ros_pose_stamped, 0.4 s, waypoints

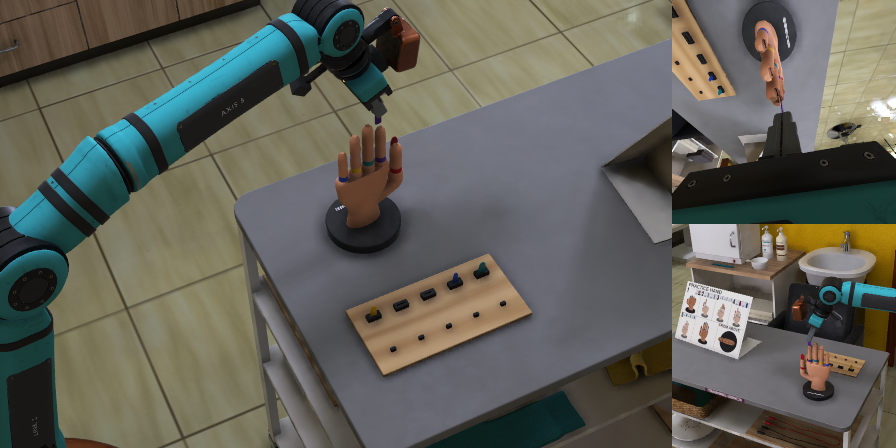R 691 385 258, 34 15 -93, -39 92 0, 0. Camera 501 -905 1480, 6 65 -75, 99 -13 -4
pose: {position: {x: 0.6912, y: 0.3846, z: 0.2582}, orientation: {x: -0.198, y: 0.962, z: 0.038, w: 0.184}}
gripper: {position: 0.0004}

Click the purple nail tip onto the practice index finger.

pose: {position: {x: 0.6920, y: 0.3830, z: 0.2461}, orientation: {x: -0.198, y: 0.962, z: 0.038, w: 0.184}}
